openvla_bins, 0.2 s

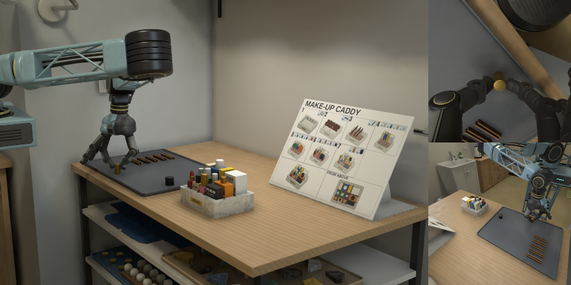R -329 70 1936, -7 97 24, -98 -11 15, 16, tips 0 -21 176, 30 110 169, 0 19 178, -30 110 169. Camera 544, -1 -97 -22

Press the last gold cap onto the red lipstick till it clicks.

129 121 125 128 130 128 2 128 128 128 128 128 129 128 128 128 128 129 127
